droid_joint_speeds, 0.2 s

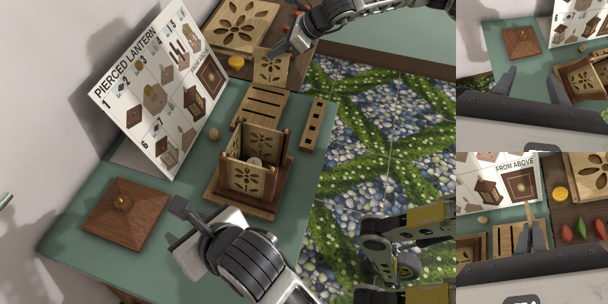R joints 80 60 -81 101 -124 60 47, 585 -300 168, 67 1 -74, 1 -100 0, 5. L joints 48 38 -19 91 -121 81 -9, 602 258 209, 62 -37 -70, -51 -86 0, 58. Torso joints 367. Base. Camera 451 463 746, 20 -56 -80, -95 -31 -2

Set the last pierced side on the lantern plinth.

[0.41, 0.08, 0.18, -0.03, 0.87, 0.12, -1.04, 1.00, 0.00, 0.00, 0.00, 0.00, 0.00, 0.00, 0.00, 0.47, 0.000, 0.000, 0.000, 0.00]
